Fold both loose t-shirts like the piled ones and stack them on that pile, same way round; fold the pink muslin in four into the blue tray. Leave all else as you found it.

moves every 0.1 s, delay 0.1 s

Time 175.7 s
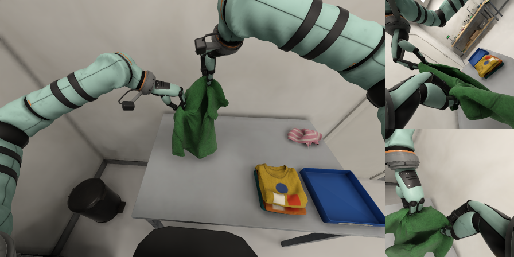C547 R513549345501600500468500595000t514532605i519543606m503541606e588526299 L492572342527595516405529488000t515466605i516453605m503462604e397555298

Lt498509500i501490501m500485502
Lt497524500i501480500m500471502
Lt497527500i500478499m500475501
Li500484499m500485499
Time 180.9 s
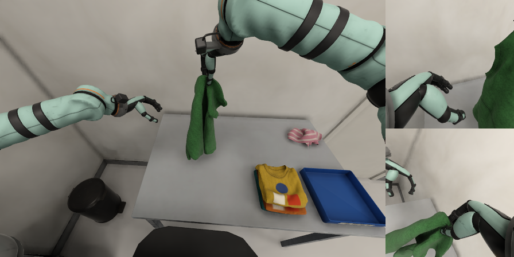C547 R513549345501600500468500595000t514532605i519543606m503541606e588526299 L470582346571571497497500400050t513492604i517429605m503429605e380554278

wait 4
L502498499
hold
hold
hold
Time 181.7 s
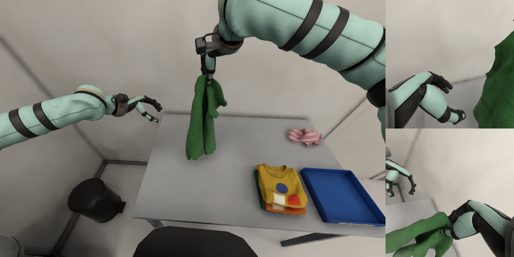C547 R513549345501600500468500595000t514532605i519543606m503541606e588526299 L470582347571571498497500400050t513492604i517429605m503429605e380554279

R501498498500497500500 L501499498
R502498497500494500500 L501500498
R502499497501491500500 L501501499
R502499497501488499500 L502502499500500499500
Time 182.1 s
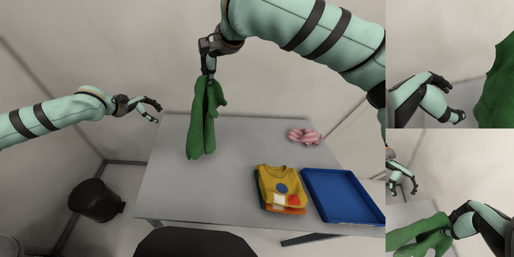C547 R514549345501600500462500593000t514532605i519543606m503541606e589526299 L470583347571571498497500400050t513492604i517429605m503429605e380554278

R502498497501485499500 L502502499
R502498497501484499500 L501502499
R503499496501485499500 L501503498
R503499496502485499500 L501503498
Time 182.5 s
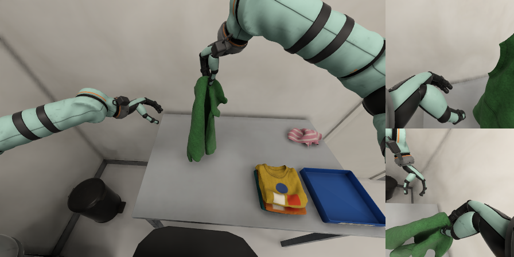C547 R514549344502600502442500582000t513532605i519543605m503541606e591531299 L471584347571570497497500400050t513492604i517429605m503429605e380555278

R502498496502484499500 L502502499500500499500
R502499496501484499500 L502502499
R502499496501484499500 L501502499
R502499497501484499500 L501502499
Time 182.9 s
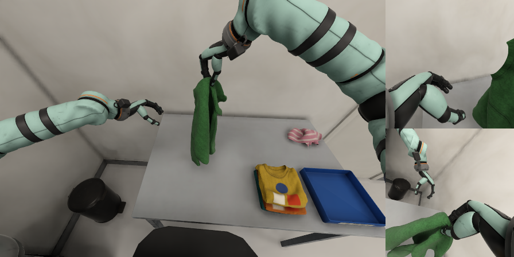C547 R515549343503600505424499565000t513532605i519543605m503541606e593535299 L471586347572569497497500400050t513492604i517429605m503429605e380557278

R502498497501485499500e498511502 L501503498500500499500
R503498496501485499500 L501503498
R503499496501484499500 L501502499
R502499496501484499500 L502502499
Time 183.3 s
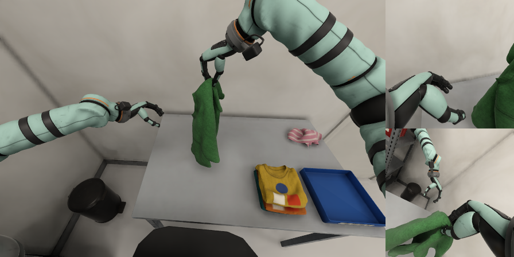C547 R515549342503600508411499545000t513533605i519543605m503540606e592539299 L471588347573569497497500400050t513492604i517429605m503429605e380558278

R502498496501484499500 L502503499500500499500
R502499496501485499500 L501503499
R502499497501485499500 L501502498
R503498497501484499500 L501502498
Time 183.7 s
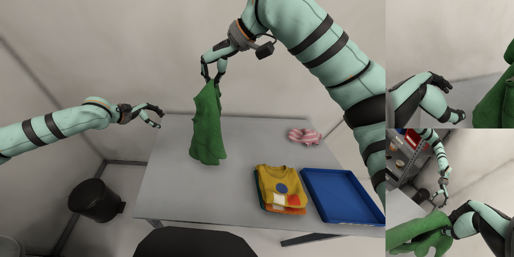C547 R516549341503599510403500522000t513533605i519543605m503540606e591541300 L471590347573568497497500400050t513492604i517429605m503429605e380560278

R503498496501484499500 L501502498
R502499496502485499500 L501502499500500499500
R502499497502486499500 L502502499
R502498497501488499500 L502502498
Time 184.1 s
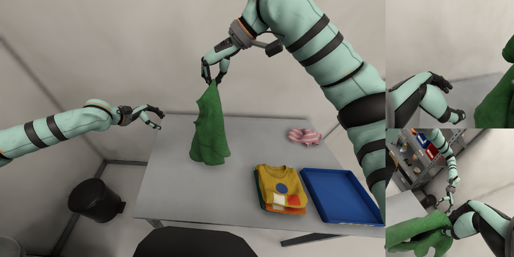C547 R516549340501599513400501498000t513533605i519543605m503540606e589542301 L471591347574567497497500400050t513492604i517429605m503429605e380561278

R502498497500491499500 L501501498
R502499497500494499500
L501499499
hold
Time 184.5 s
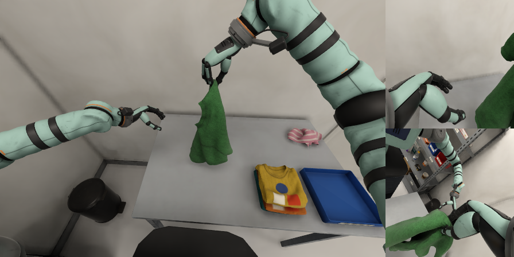C547 R517549340501599514401503486000t513533605i519542605m503540605e588542301 L472592346574567497497500400050t513492604i517429605m503429605e381562278

R501498499
hold
hold
hold
hold
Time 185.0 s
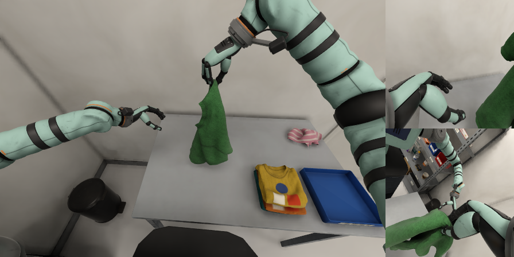C547 R517549340501599514401503486000t513533605i519542605m503540605e588542302 L472592347574567497497500400050t513492604i517429605m503429605e381562278

hold
hold
hold
hold
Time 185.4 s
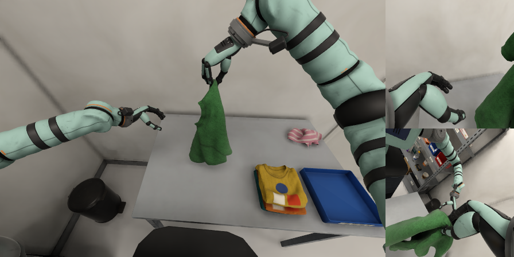C547 R517549340501599514401503486000t513533605i519542605m503540605e588542302 L472592347574567497497500400050t513492604i517429605m503429605e381562278

hold
hold
hold
hold
R502499499 L506499497500502500500t500496500i500503500m500503500
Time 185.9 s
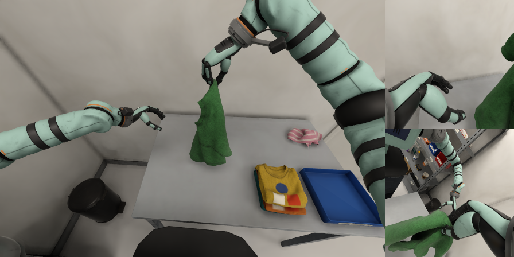C547 R517549340501599514401503486000t513533605i519542605m503540605e588542302 L472592347574567497497500400050t513492604i517429605m503429605e381562278

L513499495500504499500t500494500i500505500m500505500
L519499493500507499500i500505500m500505500
R501498498 L524500491500509499500t500499500i500502500m500502500
L528501490500510499500t500496500i500503500m500501500
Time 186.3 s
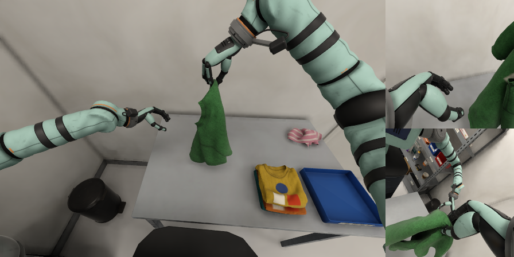C547 R517549340501599514401503486000t513533605i519542605m503540605e588542302 L478593344574566491488500401041t513487604i517434605m503434605e383563280

L530500489500511499500t500499500m500502500
L530501489500511499500t500497500i500503500
L529501489500511499500t500491499i500506499m500504499
L527500489500511499500t500498500i500502500m500501500
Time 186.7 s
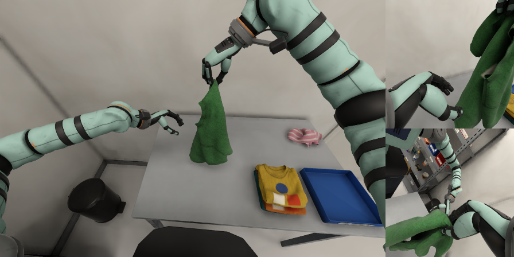C547 R517549340501599514401503486000t513533605i519542605m503540605e588542301 L491594340573565479472500404036t513485604i517437605m504436605e388566286

L523500491500509499500t500502500i500499500
L517500493500506500500
L512499495500504500500
hold
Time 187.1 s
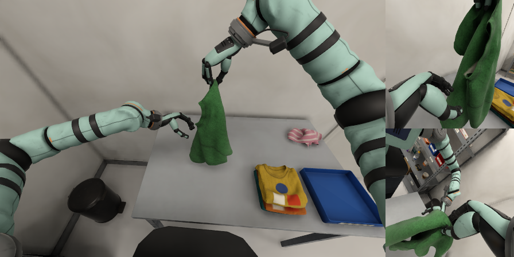C547 R517549340501599514401503486000t513533605i519542605m503540605e588542301 L499594336570565470461500408035t513484604i517437605m504437605e394568292

L502499498i500499500
hold
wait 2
L503501497
L506503496
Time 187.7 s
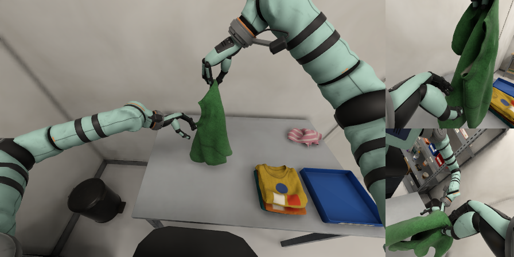C547 R517549340501599514401503486000t513533605i519542605m503540605e588542301 L500595336570564469460500408036t513485604i517436605m503437605e395569293

L510506495
L512508495
L513510494
L514511493
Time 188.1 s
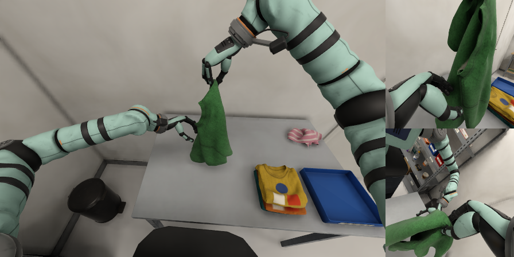C547 R517549340501599514401503486000t513533605i519542605m503540605e588542301 L504598335570564469460500408036t513485604i517436605m503437605e398572293

L515511493
L514511493
L513509493
L511508494
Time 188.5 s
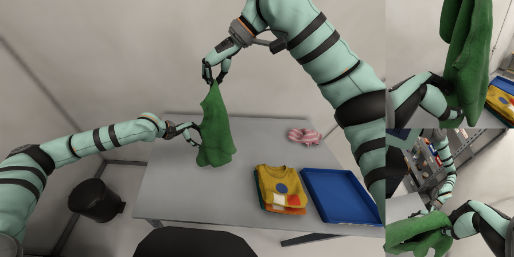C547 R517549340501599514401503486000t513533605i519542605m503540605e588542301 L510603332570564469460500408036t513485604i517436605m503437605e402578294

L508506495
L506504497
L503501498
hold
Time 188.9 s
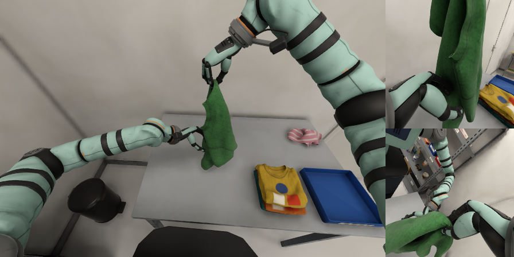C547 R517549340501599514401503486000t513533605i519542605m503540605e588542301 L514607331570564469460500408036t513485604i517436605m503437605e405582294

hold
hold
hold
hold
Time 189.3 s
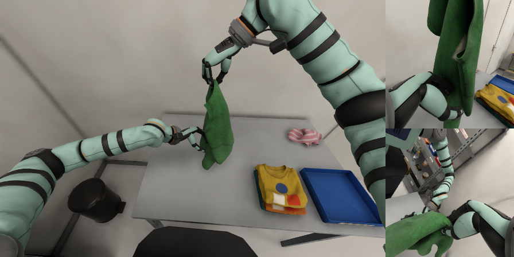C547 R517549340501599514401503486000t513533605i519542605m503540605e588542301 L514607330570564469460500408036t513485604i517436605m503437605e405582294

hold
hold
hold
hold
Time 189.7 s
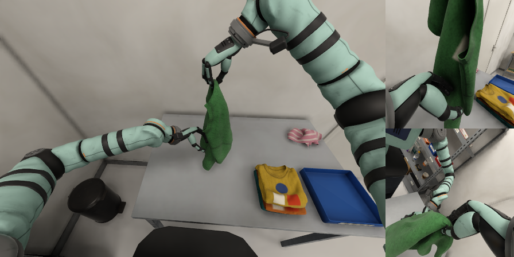C547 R517549340501599514401503486000t513533605i519542605m503540605e588542301 L514607330570564469460500408036t513485604i517436605m503437605e405582294

hold
hold
hold
hold
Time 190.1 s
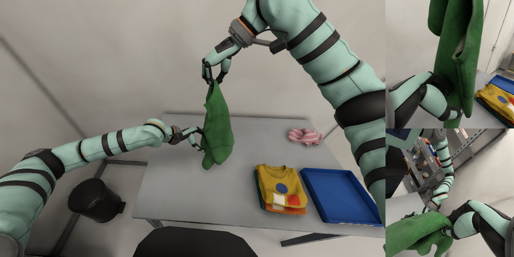C547 R517549340501599514401503486000t513533605i519542605m503540605e588542301 L514607330570564469460500408036t513485604i517436605m503437605e405582294

hold
hold
hold
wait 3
L501498498500499500500t500502500i500499500m500498500
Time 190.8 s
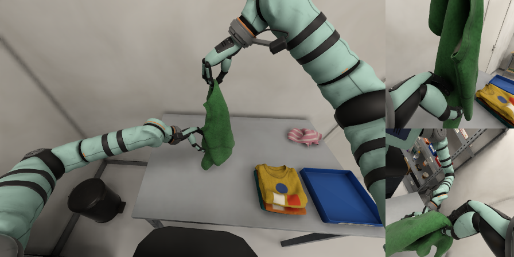C547 R517549340501599514401503486000t513533605i519542605m503540605e588542301 L514607330570564469460500408036t513485604i517436605m503437605e405582294

L502498496500497500500
L504498495500495500500
L506498494500494500500
L508498494500494500500
